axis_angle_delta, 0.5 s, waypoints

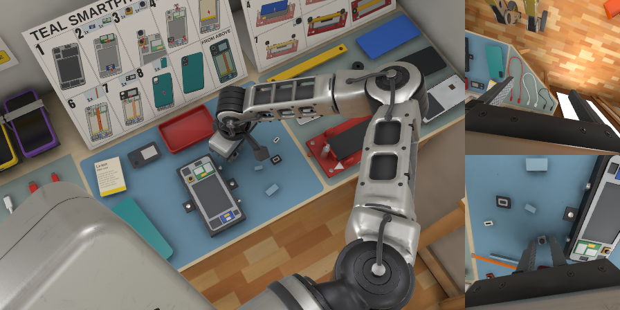R 427 -264 22, 0 0 -100, -36 93 0, 27. L 319 247 288, 0 0 -100, 0 100 0, 110. Base. Camera 72 -38 981, 33 -21 -92, -54 -84 0

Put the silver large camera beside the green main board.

right position: 0.0 0.0 -0.7; rotation: -0.13 -0.36 0.92 0.3
left position: 0.0 0.0 0.0
base: 0.0 0.0 0.0
